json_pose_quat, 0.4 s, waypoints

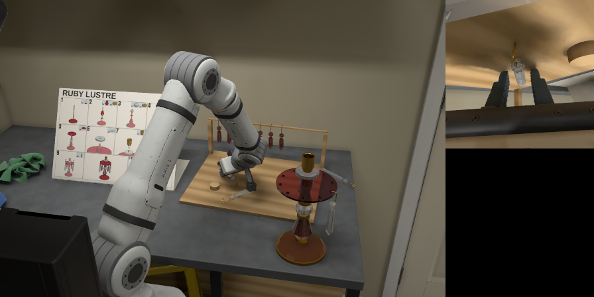R 664 -116 850, 56 43 -71, -62 79 -1, 30. Camera -516 -348 1607, 85 18 -49, 20 -98 -2
{"arm": {"position": [0.664, -0.116, 0.850], "rotation": [0.363, -0.302, 0.873, 0.120], "gripper": 0.030}}

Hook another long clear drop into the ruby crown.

{"arm": {"position": [0.666, -0.115, 0.849], "rotation": [0.364, -0.302, 0.873, 0.119], "gripper": 0.000}}
